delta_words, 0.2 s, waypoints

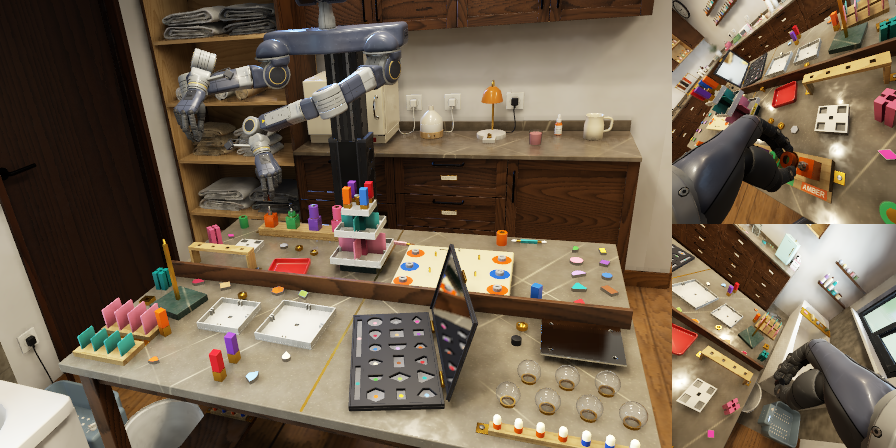R -455 373 1586, -2 100 -5, -35 -5 -94, 4, tips 14 37 124, 24 56 126, 6 57 125, -10 42 59, -21 40 54. L -287 613 1671, 0 100 -1, -33 2 94, 17, tips 14 -29 125, 23 -60 125, 5 -60 125, -10 -43 55, -22 -42 51. Base. Camera 752, -4 40 91, 100 9 0

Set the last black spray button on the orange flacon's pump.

R right 0 close 4t503507498i499494498m500497499r500500500l501500501 L left 1 down 14 away 1 tipaway 1 tipright 1 close 15t502482495i499510496m500506498r500501500l501500500 B500500500
